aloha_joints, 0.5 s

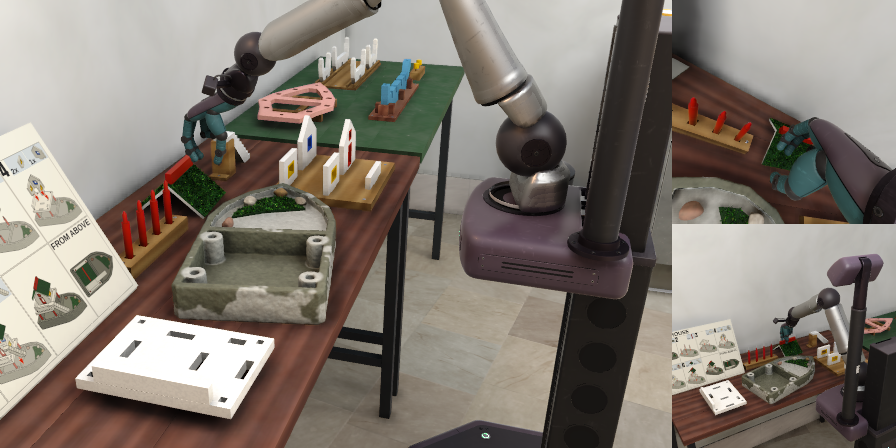R joints -12 33 -14 88 -3 24 17, 663 13 151, 0 0 -100, 98 -20 0, 34, tips 15 23 124, 24 71 125, 6 71 125, -10 40 66, -22 39 60. Torso joints 645. Camera 50 1208 635, 25 -87 -43, -96 -29 1
[-0.211, 0.571, -0.238, 1.541, -0.057, 0.415, 0.300, 0.35, 0.015, 0.023, 0.124, 0.024, 0.071, 0.125, 0.006, 0.071, 0.125, -0.010, 0.040, 0.066, -0.022, 0.039, 0.060, 0.645]

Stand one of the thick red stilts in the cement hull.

[-0.342, 0.770, -0.311, 1.256, -0.070, 0.543, 0.472, 0.35, 0.015, 0.022, 0.124, 0.024, 0.071, 0.125, 0.006, 0.071, 0.125, -0.010, 0.040, 0.066, -0.021, 0.039, 0.060, 0.645]
